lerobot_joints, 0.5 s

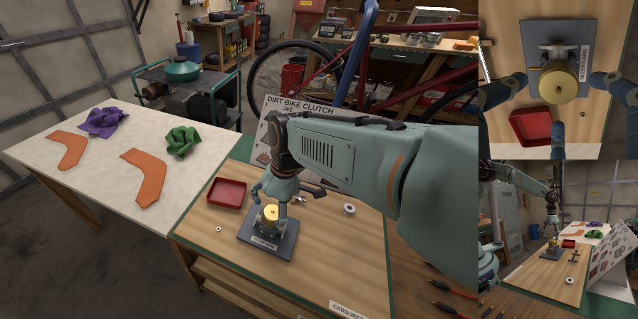R joints -48 19 91 -8 63 -111, 335 371 151, 1 1 -100, -96 29 0, 77, tips 0 -46 147, 40 23 147, -40 23 147. Torso joints 205. Base. Camera 41 261 615, 57 45 -69, 62 -78 0
{"j1.pos": -48.2, "j2.pos": 18.8, "j3.pos": 91.1, "j4.pos": -8.5, "j5.pos": 62.8, "j6.pos": -111.4, "grip.pos": 54, "thumb_x.pos": 0.0, "thumb_y.pos": -46.1, "thumb_z.pos": 146.5, "index_x.pos": 40.2, "index_y.pos": 23.5, "index_z.pos": 146.9, "middle_x.pos": -40.2, "middle_y.pos": 22.9, "middle_z.pos": 146.8, "t1.pos": 205.0, "forward.pos": 0.0, "left.pos": 0.0, "turn_left.pos": 0.0}

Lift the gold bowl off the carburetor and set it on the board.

{"j1.pos": -47.9, "j2.pos": 20.4, "j3.pos": 93.3, "j4.pos": -8.8, "j5.pos": 59.1, "j6.pos": -111.2, "grip.pos": 54, "thumb_x.pos": 0.0, "thumb_y.pos": -45.7, "thumb_z.pos": 147.1, "index_x.pos": 40.0, "index_y.pos": 23.7, "index_z.pos": 146.9, "middle_x.pos": -40.5, "middle_y.pos": 22.9, "middle_z.pos": 146.5, "t1.pos": 205.0, "forward.pos": 0.0, "left.pos": 0.0, "turn_left.pos": 0.0}
